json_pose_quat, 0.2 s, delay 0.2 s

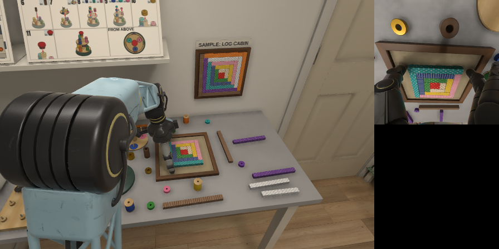R 678 57 30, 9 -17 -98, 92 38 2, 149, tips 0 -88 176, 30 124 157, 0 85 178, -30 125 157. Camera 92 -165 679, 75 19 -63, 25 -97 1
{"arm": {"position": [0.678, 0.057, 0.030], "rotation": [0.084, 0.554, 0.827, -0.045], "gripper": 0.149, "thumb": [0.000, -0.088, 0.176], "index": [0.030, 0.124, 0.157], "middle": [0.000, 0.085, 0.178], "ring": [-0.030, 0.125, 0.157]}}

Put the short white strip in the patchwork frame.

{"arm": {"position": [0.678, 0.055, 0.041], "rotation": [0.084, 0.556, 0.826, -0.045], "thumb": [0.000, -0.087, 0.176], "index": [0.030, 0.125, 0.156], "ring": [-0.030, 0.124, 0.157]}}
